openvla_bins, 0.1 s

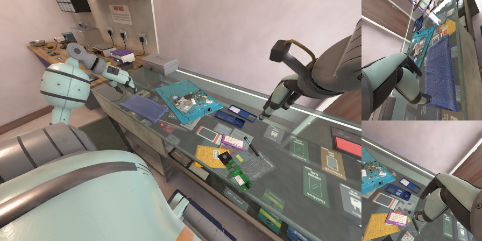R 238 -28 338, -13 61 78, 61 -57 55, 21, tips 15 21 125, 15 72 126, 6 43 74, -10 41 66. L -257 -141 589, 1 40 92, -100 -1 1, 35, tips 15 -13 125, 15 -81 125, 6 -43 74, -10 -41 66. Camera 412, -1 -69 -72

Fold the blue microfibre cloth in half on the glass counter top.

128 128 128 128 128 128 57 128 128 128 128 128 128 128 128 128 128 128 128 129 130 130 137 131 130 99 128 128 128 128 128 128 128 128 128 128 128 128
